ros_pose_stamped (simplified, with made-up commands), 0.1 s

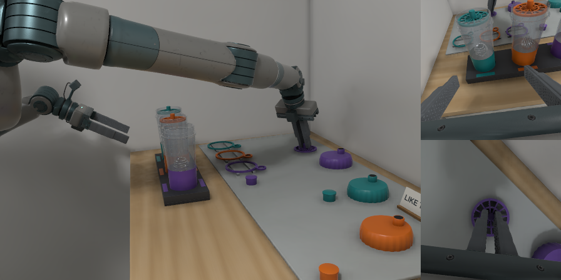R 799 -639 36, 38 -14 -91, -35 -94 0, 12. L 528 -105 131, 43 -75 -50, -87 -50 0, 128. Base. Camera -540 -792 427, 90 34 -26, 33 -94 -7
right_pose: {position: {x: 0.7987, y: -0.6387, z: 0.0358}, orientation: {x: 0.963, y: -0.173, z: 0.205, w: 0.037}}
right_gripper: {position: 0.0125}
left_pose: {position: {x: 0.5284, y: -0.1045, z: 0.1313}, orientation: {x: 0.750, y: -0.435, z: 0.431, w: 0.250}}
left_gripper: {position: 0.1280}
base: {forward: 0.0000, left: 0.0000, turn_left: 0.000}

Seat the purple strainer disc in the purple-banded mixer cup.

right_pose: {position: {x: 0.7787, y: -0.6250, z: 0.0627}, orientation: {x: 0.968, y: -0.139, z: 0.206, w: 0.029}}
right_gripper: {position: 0.0005}
left_pose: {position: {x: 0.5279, y: -0.1044, z: 0.1316}, orientation: {x: 0.750, y: -0.435, z: 0.432, w: 0.250}}
base: {forward: 0.0000, left: 0.0001, turn_left: 0.000}
